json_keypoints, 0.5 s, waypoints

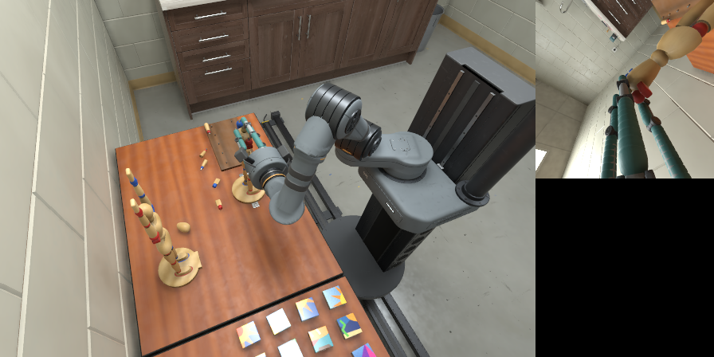R 490 -213 312, 1 -100 -5, 7 5 -100, 36. Base. Camera 668 411 920, -23 -56 -79, -93 37 0
{"arm": {"points": [488.5, -93.1, 318.3, 487.7, -214.4, 339.7, 491.8, -211.5, 284.3]}, "base": [0.0, 0.0, 0.000]}

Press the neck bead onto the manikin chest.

{"arm": {"points": [488.6, -74.8, 330.4, 487.5, -196.2, 350.8, 491.5, -192.9, 295.4]}, "base": [0.0, 0.7, 0.000]}
